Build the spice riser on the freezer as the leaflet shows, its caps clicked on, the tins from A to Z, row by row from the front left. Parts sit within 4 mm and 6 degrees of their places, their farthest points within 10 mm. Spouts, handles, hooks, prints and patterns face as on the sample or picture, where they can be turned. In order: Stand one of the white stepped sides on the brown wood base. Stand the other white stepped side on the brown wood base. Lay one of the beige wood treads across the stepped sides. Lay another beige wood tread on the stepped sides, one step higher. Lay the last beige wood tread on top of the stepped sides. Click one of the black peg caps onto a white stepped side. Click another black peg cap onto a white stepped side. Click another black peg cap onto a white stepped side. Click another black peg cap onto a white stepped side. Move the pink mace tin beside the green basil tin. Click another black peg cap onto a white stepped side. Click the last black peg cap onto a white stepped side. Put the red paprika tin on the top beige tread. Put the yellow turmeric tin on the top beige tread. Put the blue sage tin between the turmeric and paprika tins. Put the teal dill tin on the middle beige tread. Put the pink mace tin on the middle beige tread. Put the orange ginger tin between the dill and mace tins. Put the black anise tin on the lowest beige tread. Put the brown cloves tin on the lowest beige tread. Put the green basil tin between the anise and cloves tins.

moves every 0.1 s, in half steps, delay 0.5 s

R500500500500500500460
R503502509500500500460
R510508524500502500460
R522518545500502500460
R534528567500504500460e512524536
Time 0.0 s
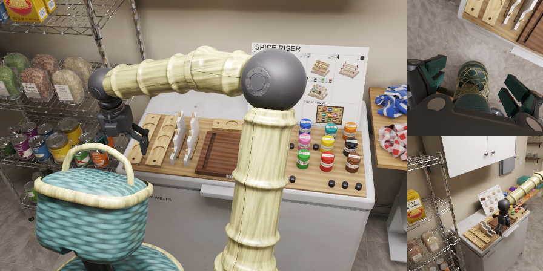C543 R426705457500600500599500487112e522610394

R541534581500504500470e514532546
R546536590500504500500e512534547
R544536591500506500500e509534545
R545536592500506500500e507536546
R545536592500506500500e506536547
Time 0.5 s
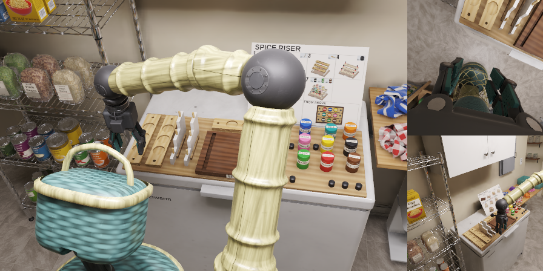C543 R431709466500600500599500485049e523613399

R545538592502504499500e506538547
R544536591502504499500e505540545
R543536589502506499500e503542546
R541532583
R535528570502504499500
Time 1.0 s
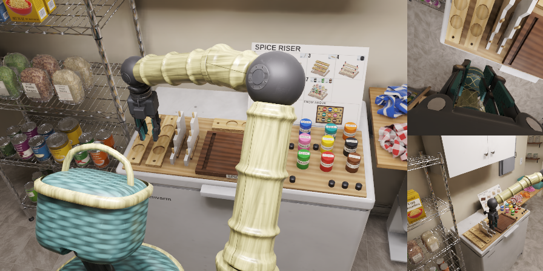C543 R445720494499600499598500480030e526623413

R523520549
R512510530
R505504515
hold
hold
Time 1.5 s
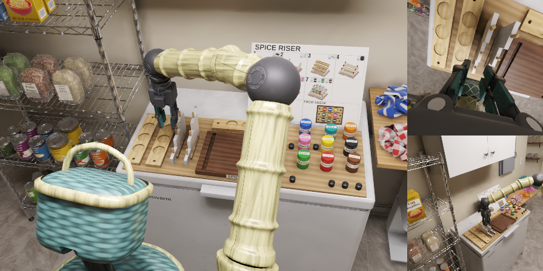C543 R456729515500600499597500476030e526634424

R500498500500502500500
hold
R500504500
R497516499
R497530499e505512509
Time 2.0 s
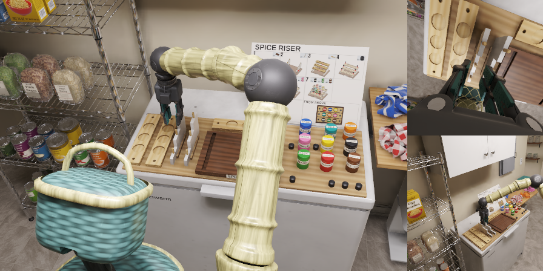C543 R457730518500600500597500476030e526636426

R500546500e506518513
R502560499e503520516
R500566500e500522517
R498562501e498520518
R500554500e499518515
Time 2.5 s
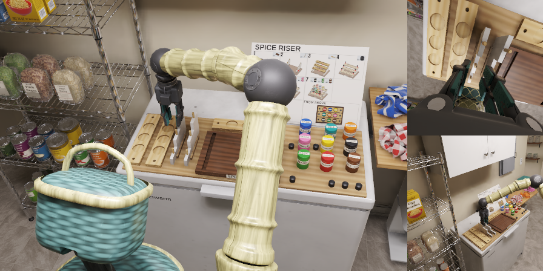C543 R457733518500600499597500475030e526637428

R499542498e499514511
R499526498
R500512500
R500504500
hold
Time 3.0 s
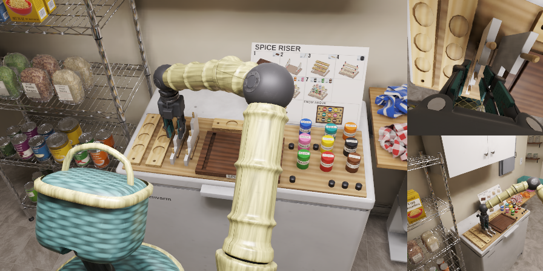C543 R457749518500600499597500475030e525643432

R500500500500500500470
hold
hold
hold
R500496500
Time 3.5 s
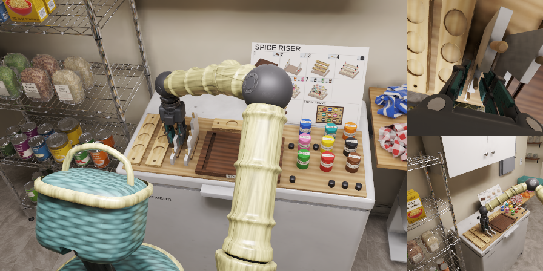C543 R457753518500600499597500475030e525644434

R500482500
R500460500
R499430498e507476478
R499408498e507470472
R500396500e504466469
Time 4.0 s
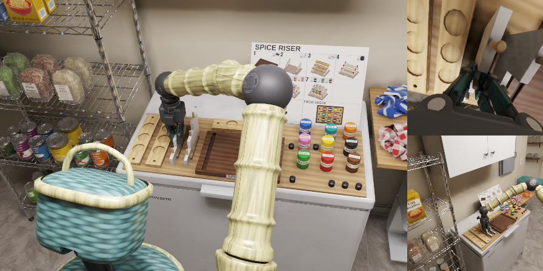C543 R457753518500600499597500475011e525644433

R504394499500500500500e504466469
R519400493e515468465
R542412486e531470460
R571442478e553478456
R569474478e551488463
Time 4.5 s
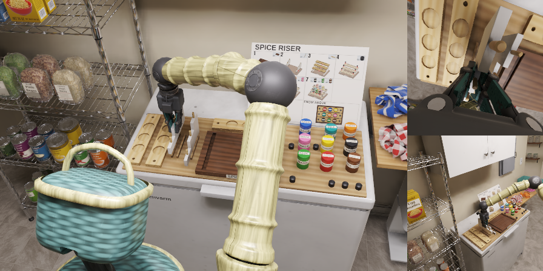C543 R457731518500600500597500475011e526637428

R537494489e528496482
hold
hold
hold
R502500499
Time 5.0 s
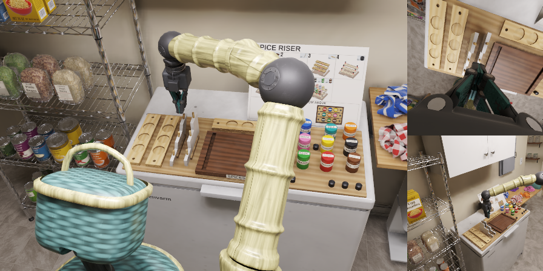C543 R471715514499600500597501475000e536630417

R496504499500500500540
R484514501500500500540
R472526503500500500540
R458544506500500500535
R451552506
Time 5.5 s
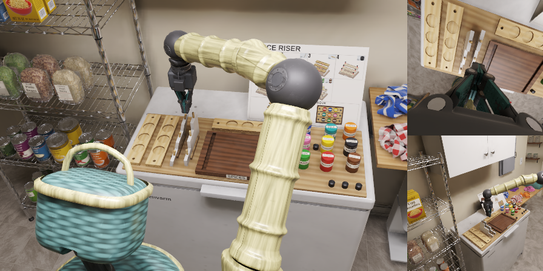C543 R471715514500600500597500475000e536630417

R451550506499500498500e468518530
R461538505
R475526502
R487514500
hold
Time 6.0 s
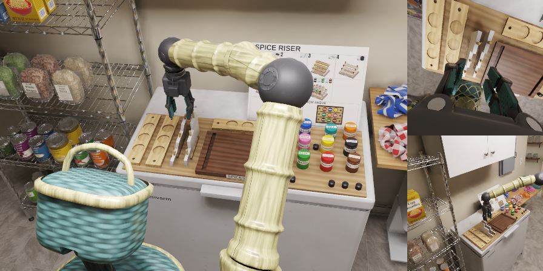C543 R461725515500600499597500476049e530632422

R498500501
hold
hold
hold
R500514500
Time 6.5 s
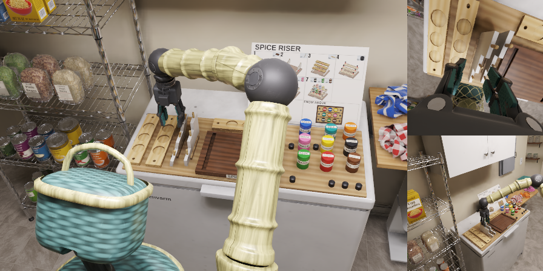C543 R456730516500600499597500475049e526635426

R500530500500498500500
R500548500
R500558500e506520517
R502564499501500502500
R502564499
R500554500
R497542499
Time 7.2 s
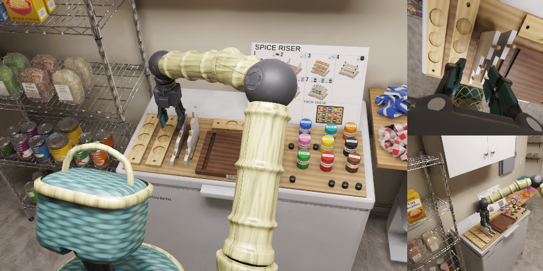C543 R456734516500600499597500476049e525637427

R499528498
R500516500
hold
hold
R500498500502500499460
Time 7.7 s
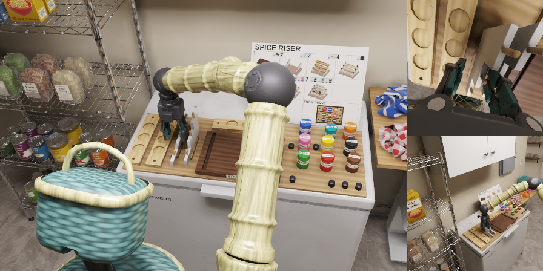C543 R456751516499600499597500476049e525642432

R502498499500500500460
R499500498500500500460
R500500500500500500479
hold
hold
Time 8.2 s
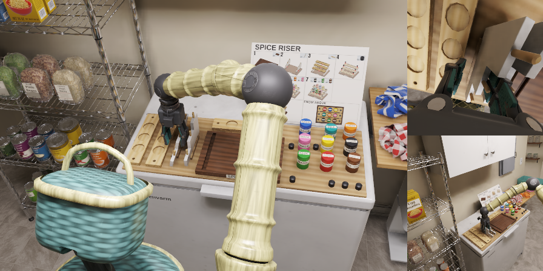C543 R456753516500600500597500476043e525642433

R500498500e504504501
R500484500e507500495
R500464500e505490490
R497432499e504476480
R497410499e504468473
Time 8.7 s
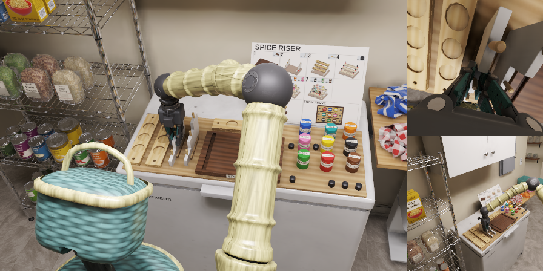C543 R456753516500600500597500476011e525642432

R498398501e502468470
R502394499e502468470
R519398493e514468466
R540408488e529470460
R569438480e551478457
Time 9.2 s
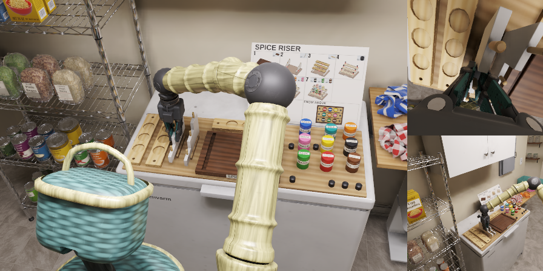C543 R456740516499600500597500476011e527638428

R591468475e567488456
R601494474e576496457
R602510471e576500457
R600518470e574504457
R600526470e573510460
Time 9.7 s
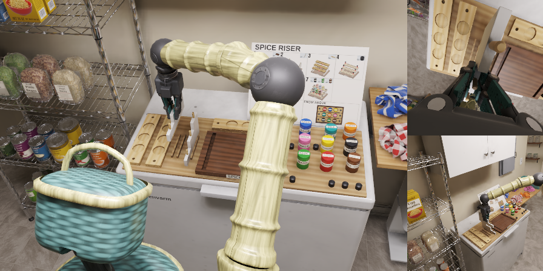C543 R464716513499600500597501476011e533630418

R598530470e569514461
R598534472e569518461
R596538471e565520463
R594542472e563522463
R595544474e561524462
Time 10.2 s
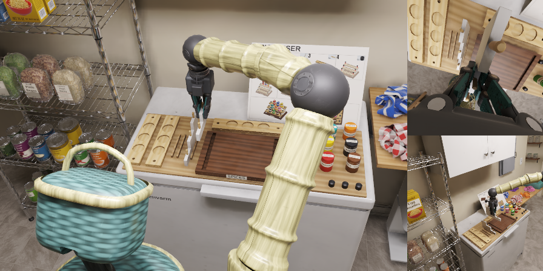C543 R489718506499600500597501476011e554631406

R593544474e559526463
R588546474e557528463
R586548474e554530467
R572546477e545528472
R555540483e533524480
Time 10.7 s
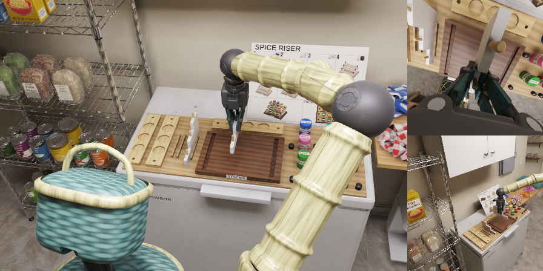C543 R518730498499600500597501476011e572637396

R535528490
R515518495
hold
R500502500
hold
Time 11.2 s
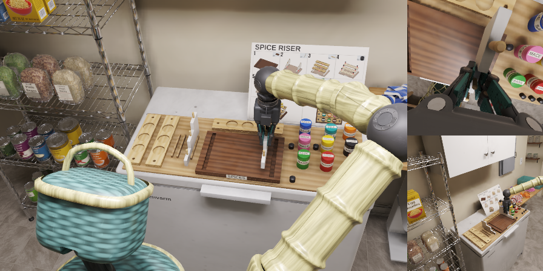C543 R540742491499600499597501476011e586645388

hold
hold
R497498499
hold
R496498499
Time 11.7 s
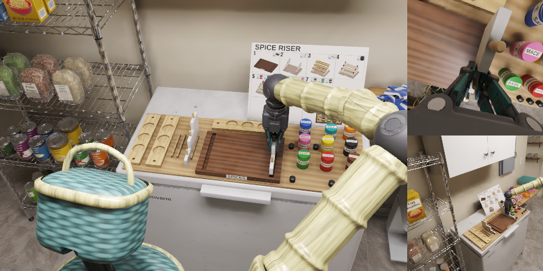C543 R542745491499600499597500476011e587646387

hold
R497498499
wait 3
R502502499
R504506499
R504510499
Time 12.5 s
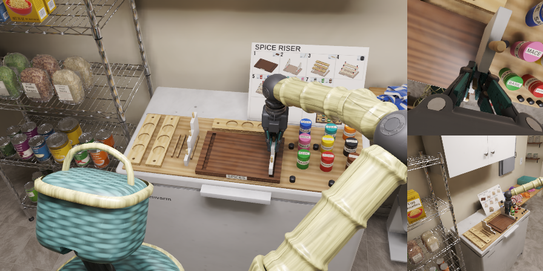C543 R541745491499600499597500476011e587645387

R502510499
R500508500
R497508499
R497508499
R498508501
R499512498
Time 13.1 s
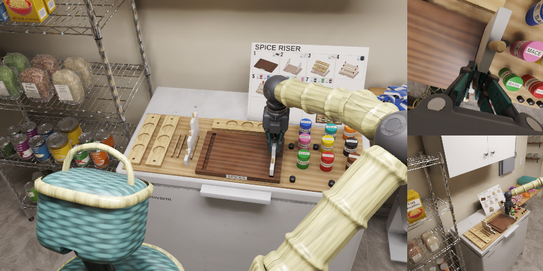C543 R542747490499600499597500476011e587646388

R499516498
R499520498
R499524498
hold
hold
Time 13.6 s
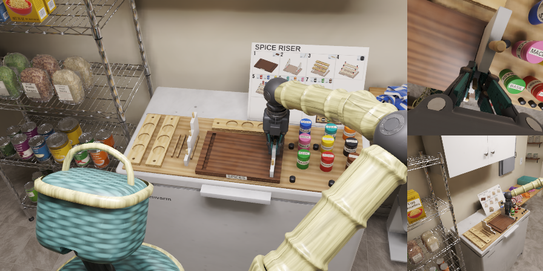C543 R542748491499600499597500477011e587647389

R499506498498500501500
R499502498498500501511e506508500
hold
R500500500
hold
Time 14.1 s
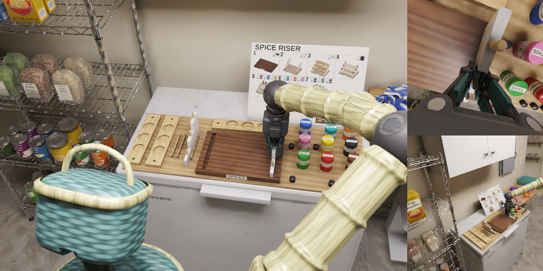C543 R542750490500600500597500476011e587647388

R498494501
R500482500
R500464500
R497438499
R496422499e497480478
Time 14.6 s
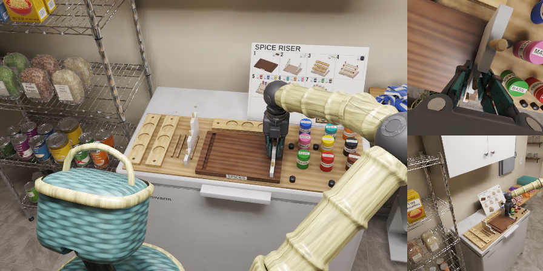C543 R542750490499600500597500476022e588648388

R497430499
R494450502500500500508
R474470509
R447482518
R420488526e454482545
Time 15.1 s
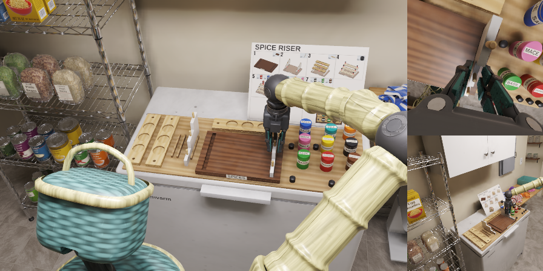C543 R542740490499600500597501476022e587644385

R403492531e445482555
R395496534e438482559
R395498534e434484559
R393498535e432488560
R394498537e431490558
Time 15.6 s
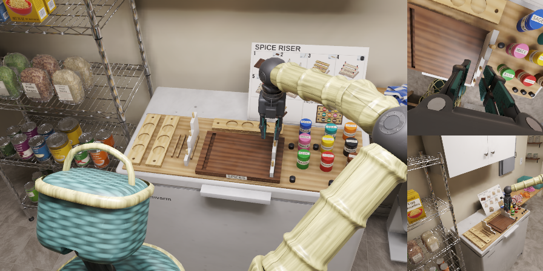C543 R532730494500600500597500476030e580639389

R395502534500500500500e429494556
R395502534e428496555
R395502534e427500553
R399500533e428500548
R412502528e438504541
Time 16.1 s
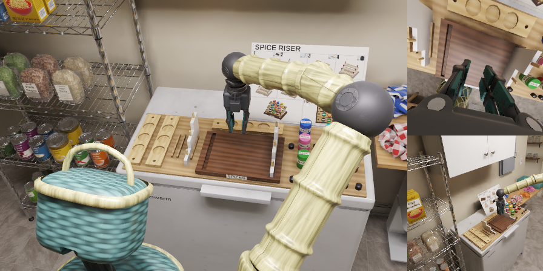C543 R506729503500600500597500476030e561635405

R428500523e448504533
R452502514
R474500509
R489500504
hold
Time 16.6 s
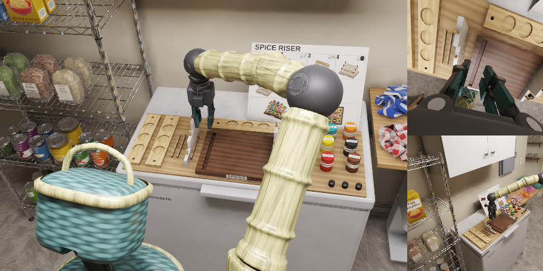C543 R479729512500600499597500476030e542634419

hold
hold
hold
hold
R502500499
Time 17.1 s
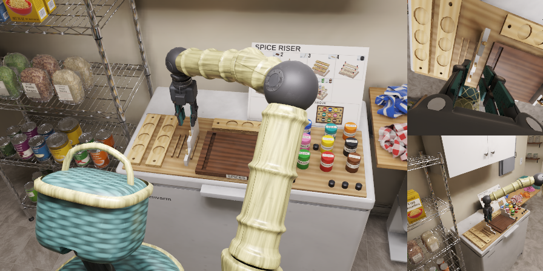C543 R469730515500600500597500476030e536635422

hold
hold
hold
R500514500
R500530500
R498548501
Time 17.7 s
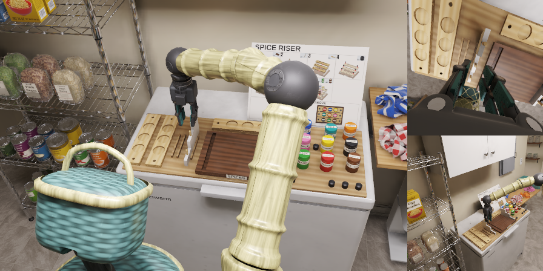C543 R470730515500600500597500476030e536635422

R498560501e500522519
R498566501e502526523
R500564500500502500500e499524522
R500554500e498518518
R499542498e498516513
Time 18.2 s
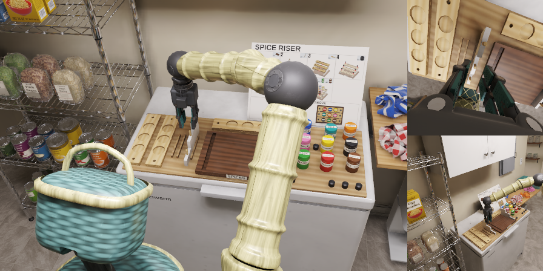C543 R470737515500600500597500476030e536636423

R499528498
R499516498
R500504500
R500500500
R500500500500500500470
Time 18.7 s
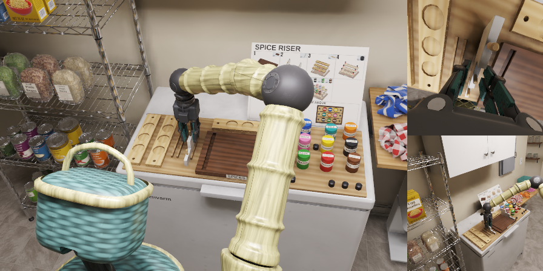C543 R470751515500600500597500476030e536642429

hold
hold
hold
R498496501
R498484501
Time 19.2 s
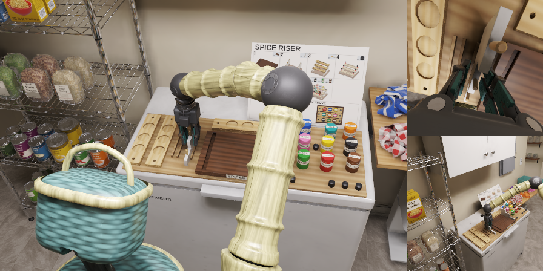C543 R470753515500600500597500476019e535643429

R500468500
R506458494
R519456487
R543462472e541480465
R562474459e559482456
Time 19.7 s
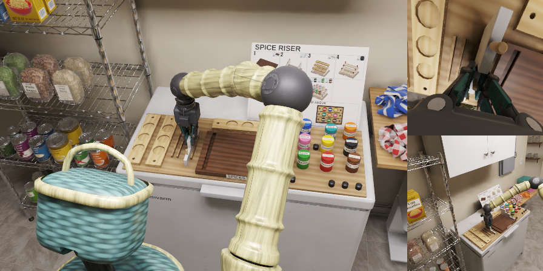C543 R470752515500600499597500476011e535643429

R564490459e557488457
R551502465e544494468
R529512479
R512514492
R503510497
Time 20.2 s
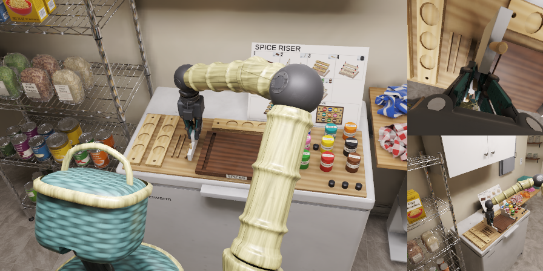C543 R480742508500600500597500476011e543637420

hold
hold
R500500500
hold
hold
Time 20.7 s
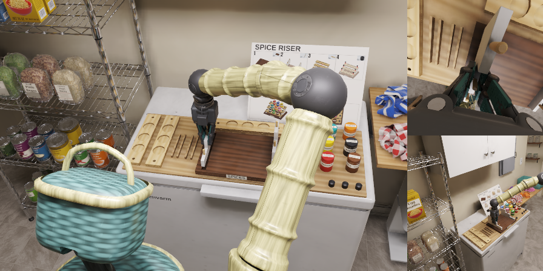C543 R486745505500600499597500476011e550637416

hold
hold
R500502500
R499508498
R497510499
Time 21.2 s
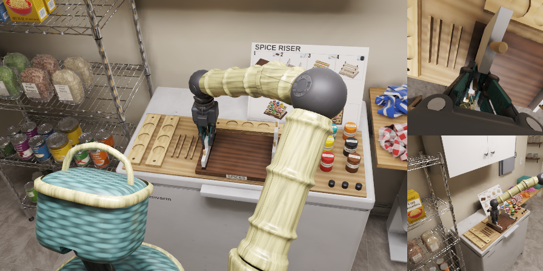C543 R486745505500600499597500476011e550637416

R498510501
R500510500
R500510500
R500510500
R498510501
R498514501
R500516500
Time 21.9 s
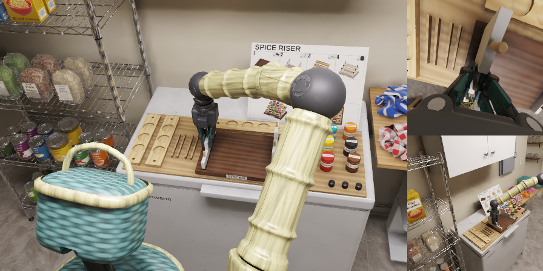C543 R486748505500600499597500476011e549638417

R500518500
R499518498
hold
R499514498
hold
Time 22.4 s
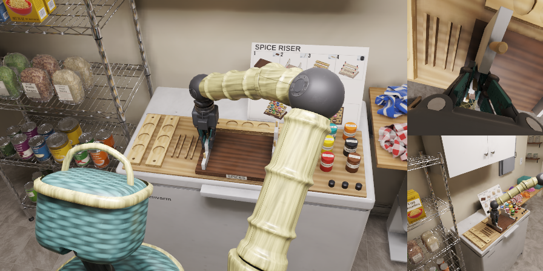C543 R486749505500600500597500476011e549638418

hold
R499508498
R499502498500498500511e504504501
Re504504501
R500500500500500500500
hold
R497496499
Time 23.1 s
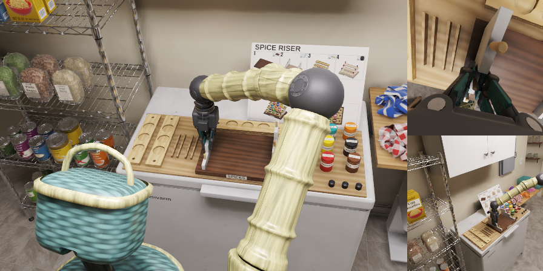C543 R486750505500600500597500476011e549638418

R499482498
R500462500
R498434501e504482480
R496414501e503478473
R491414505e495478479
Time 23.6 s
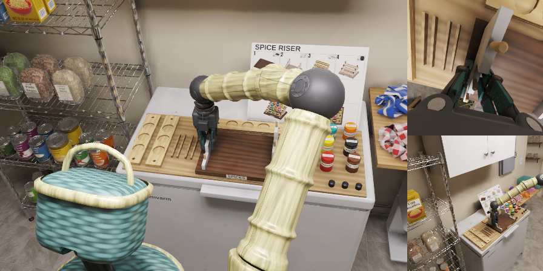C543 R486750504500600500597500476022e549638418

R477428512500500500540e480482492
R448462527499500498540e458494521
R423494539499500498540
R410524546500500500531
R408540547
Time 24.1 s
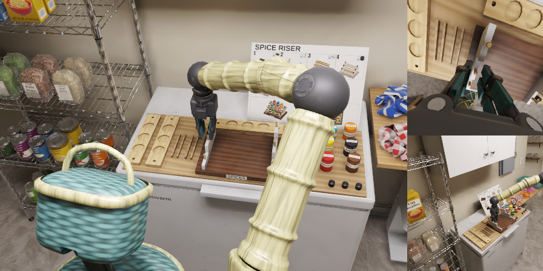C543 R484731505500600500597500476022e549633412

R411550543e429536563
R413558543e432542561
R419566541e431544558
R426568536e435546552
R440566527
